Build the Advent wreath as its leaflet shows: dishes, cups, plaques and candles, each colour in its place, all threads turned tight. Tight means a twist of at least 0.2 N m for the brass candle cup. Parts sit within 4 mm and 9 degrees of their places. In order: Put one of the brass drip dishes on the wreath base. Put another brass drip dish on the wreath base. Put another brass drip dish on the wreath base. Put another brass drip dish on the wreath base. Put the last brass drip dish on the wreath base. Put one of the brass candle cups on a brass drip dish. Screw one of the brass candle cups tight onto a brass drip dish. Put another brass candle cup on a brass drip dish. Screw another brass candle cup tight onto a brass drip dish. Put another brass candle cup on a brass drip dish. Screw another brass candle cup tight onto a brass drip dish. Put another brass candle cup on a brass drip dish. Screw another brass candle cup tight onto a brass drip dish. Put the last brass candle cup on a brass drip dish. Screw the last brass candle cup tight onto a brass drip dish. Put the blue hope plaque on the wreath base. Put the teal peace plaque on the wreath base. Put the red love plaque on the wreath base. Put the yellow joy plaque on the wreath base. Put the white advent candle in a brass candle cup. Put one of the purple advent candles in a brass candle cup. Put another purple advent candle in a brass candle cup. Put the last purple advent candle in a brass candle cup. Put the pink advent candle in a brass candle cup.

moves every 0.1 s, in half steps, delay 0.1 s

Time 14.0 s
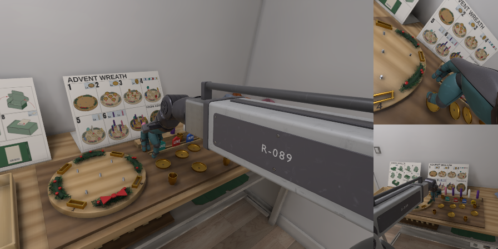C525 R479603404500600500439500579037t515522622i524574623m506574623r491530576l483531567e511547364

Rl500501502
Rl500501503
hold
hold
Rl500500501
hold
hold
R501500503
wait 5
R519508511500498500500t500497500i500502500m500502500
R537518520t500494500i500506500m500506500
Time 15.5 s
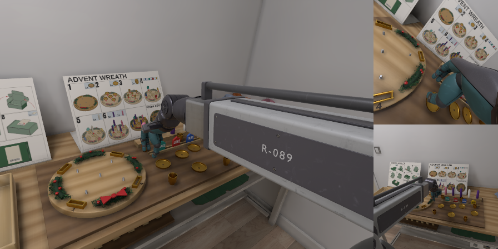C525 R479603405500600500439500579037t515522622i524574623m506574623r491531579l482532570e511547365

R550528526500496500500t500491500i500509500m500509500
R553538525500496500500t500490500i500510500m500510500
R536540517
R517536510500498500500m500503500
R505522503
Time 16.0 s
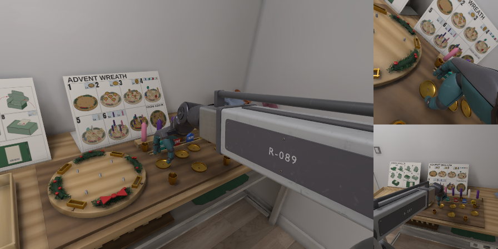C525 R490611410500600500437500578059t515511622i524585623m506585623r491531579l482532570e521554369

R502506501
hold
hold
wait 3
R499504502
R499508502501500498500
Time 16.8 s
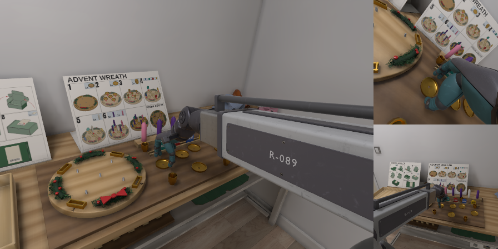C525 R490614410500600500436500577061t515510622i524586623m506585623r491531579l482532570e521556370

R497510501
R499512502
R501512503
R501512503
R499510502
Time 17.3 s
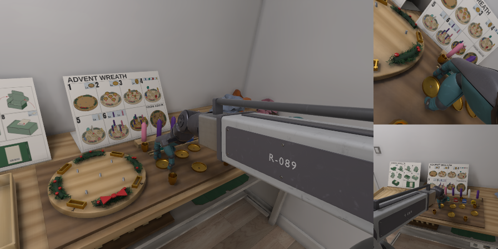C525 R490617410500600500436500577061t515510622i524586623m506585623r491531579l482532570e521558370

R500508500
R500506500
R501508503
R501500503
hold
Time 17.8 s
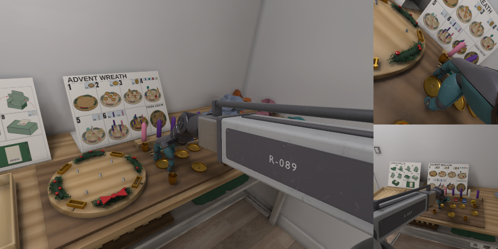C525 R490618410501600500436501577061t515510622i524586623m506585623r491531579l482532570e521560370

hold
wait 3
Rt500503500m500497500
Rt500507500i500497500m500494500
Rt500510500i500493500m500491500
Rt500510500i500491500m500495500
